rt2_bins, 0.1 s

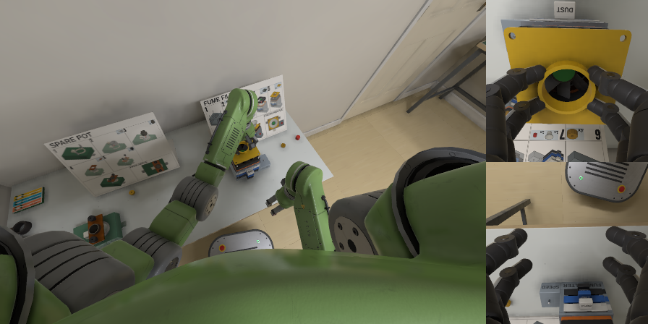R 233 -191 179, 0 0 -100, -26 97 0, 79, tips 18 -48 147, 18 47 146, -18 48 147, -18 -48 147. L 492 -76 198, 0 0 -100, -25 97 0, 40, tips 19 27 146, 18 -28 146, -18 -29 146, -18 29 146. Base. Camera 95 -13 859, 44 -7 -89, -17 -99 0

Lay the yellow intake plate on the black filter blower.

0 128 128 128 128 128 128 94 128 128 128 128 128 128 128 128 128 128 128 128 129 128 123 128 128 128 205 128 128 128 128 128 128 128 128 128 128 128 128 128 128 128
